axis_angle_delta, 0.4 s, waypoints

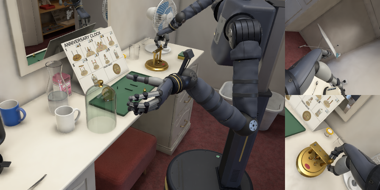R 372 -510 136, 0 0 -100, 99 -13 0, 24, tips 15 28 124, 23 67 126, 6 67 126, -10 40 66, -21 40 59. L 447 561 390, 97 20 12, 19 -98 10, 96, tips 15 12 123, 21 -106 124, 4 -106 125, -13 -107 122, -28 -104 102. Camera 373 1229 762, 5 -86 -51, -99 -9 5

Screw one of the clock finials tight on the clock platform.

right position: 0.0 -0.2 0.0; rotation: 0.02 -0.02 1.00 15.4; gripper: 2.4; thumb: 0.0 0.1 0.0; index: 0.1 0.0 0.0; middle: 0.0 0.0 0.0; little: 0.0 0.0 -0.1
left position: 0.0 0.0 0.0
